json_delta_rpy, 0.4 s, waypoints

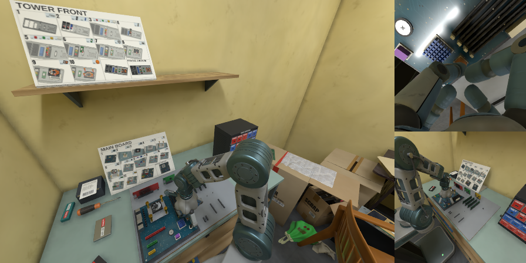R 368 -26 58, 0 0 -100, 1 -100 0, 1, tips 0 1 157, 20 0 124, 0 21 125, -20 0 124. Base. Camera 18 118 739, 76 -44 -48, -50 -87 0

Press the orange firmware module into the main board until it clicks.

{"arm": {"position": {"x": 0.5, "y": 0.8, "z": -15.6}, "thumb": {"thumb_x": 0.0, "thumb_y": -1.8, "thumb_z": 0.7}, "index": {"index_x": -0.1, "index_y": 0.0, "index_z": -0.2}, "middle": {"middle_x": 0.0, "middle_y": -0.1, "middle_z": -0.2}, "ring": {"ring_x": -0.1, "ring_y": 0.0, "ring_z": -0.1}}}
